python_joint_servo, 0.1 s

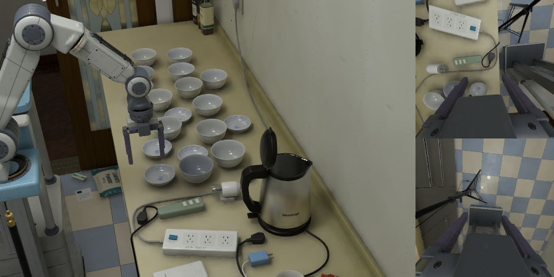R joints -36 24 109 0 48 36, 607 51 227, 0 0 -100, 0 -100 0, 80. L joints 89 21 115 0 44 -89, 288 566 219, 0 0 -100, 0 -100 0, 80. Torso joints 816. Camera 1640 454 1199, -80 17 -57, 24 97 -4
right.servo_j([-0.626, 0.414, 1.898, 0.000, 0.830, 0.626])
right.gripper.move(0.080)
left.servo_j([1.550, 0.375, 2.001, 0.000, 0.766, -1.550])
left.gripper.move(0.080)
torso.move(0.816)

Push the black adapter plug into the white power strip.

right.servo_j([-0.626, 0.418, 1.901, 0.000, 0.823, 0.626])
left.servo_j([1.550, 0.379, 2.004, 0.000, 0.758, -1.550])
torso.move(0.791)
